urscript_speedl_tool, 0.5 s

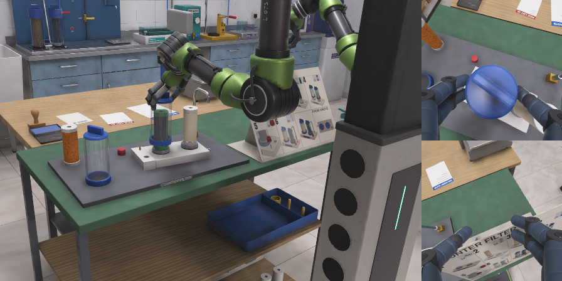R 256 238 1559, -19 82 54, 95 0 33, 55, tips 0 -37 145, 12 35 146, -12 35 146. L -137 391 1301, -42 83 35, 65 1 76, 61, tips 0 39 145, 12 -38 146, -12 -39 146. Base. Camera 605, 2 37 93, 100 -4 0

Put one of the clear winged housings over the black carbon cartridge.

speedl(in_tool([0.000, 0.000, 0.000, 0.00, 0.00, 0.00]), a=5) # right
rq_move(143) # right
set_thumb([0.000, 0.000, 0.000]) # right
set_index([0.000, 0.000, 0.000]) # right
set_middle([0.000, 0.000, 0.000]) # right
speedl(in_tool([-0.016, 0.000, 0.024, 0.00, 0.00, 0.00]), a=5) # left
rq_move(162) # left
set_thumb([0.000, 0.000, 0.000]) # left
set_index([0.000, 0.000, 0.000]) # left
set_middle([0.000, 0.000, 0.000]) # left
set_base([0.000, 0.000, 0.000])
